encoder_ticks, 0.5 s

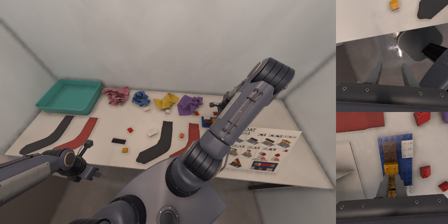R joints 71 32 5 100 -21 31 -102, 222 -585 80, 0 0 -100, 78 -63 0, 13. L joints -29 14 -25 137 -25 35 -27, 293 198 201, 0 0 -100, -80 -60 0, 44. Torso joints 587. Base. Head -33 55. Camera 33 -41 810, 49 -31 -82, -54 -84 0
2855,2408,2109,3187,1813,2404,888,13,1720,2206,1766,3603,1759,2447,1745,44,587,0,0,2048,1677,2670

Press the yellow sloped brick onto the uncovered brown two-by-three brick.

2855,2396,2111,3190,1815,2412,888,13,1720,2206,1767,3603,1759,2446,1745,44,588,0,0,2048,1678,2670
